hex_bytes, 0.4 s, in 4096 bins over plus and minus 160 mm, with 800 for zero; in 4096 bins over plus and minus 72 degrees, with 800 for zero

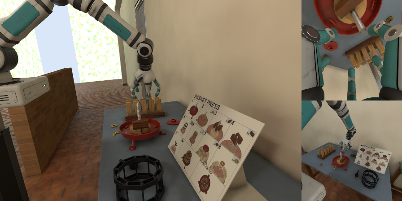R -46 214 964, -9 92 38, -20 -39 90, 94, tips 0 -53 147, 56 -18 146, 33 45 149, -33 45 149, -56 -18 146. Base. Camera 470, -2 26 97, 100 7 0

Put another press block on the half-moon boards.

7FA7FE80380080080075B8008008008008008007DE7D57E982A7CC7E2800800800BD880B7FE
